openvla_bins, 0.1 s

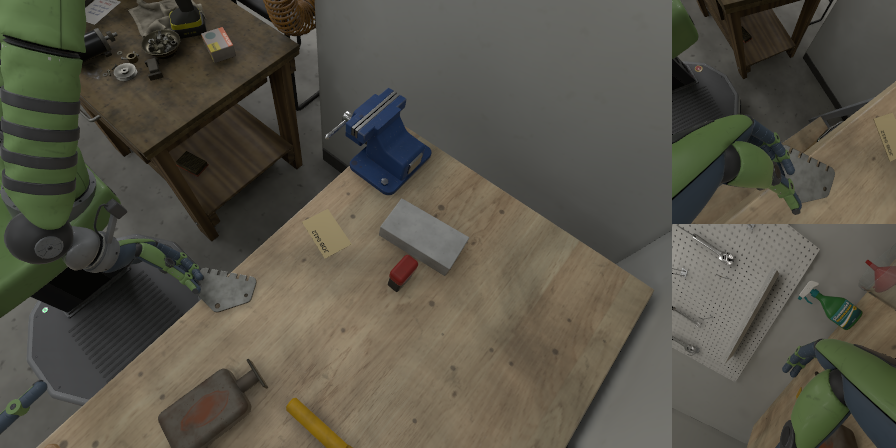R -337 259 456, 87 -43 24, 49 78 -39, 118, tips 15 -28 141, 23 110 144, 6 110 144. L -266 109 727, 74 57 35, 26 23 -94, 26, tips 15 -20 147, 23 -61 144, 6 -62 144. Camera 748, 0 -47 -88

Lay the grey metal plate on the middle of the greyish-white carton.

128 128 128 128 128 128 255 128 128 128 128 128 128 128 128 128 124 128 131 116 119 112 55 128 128 128 128 128 128 128 128 128
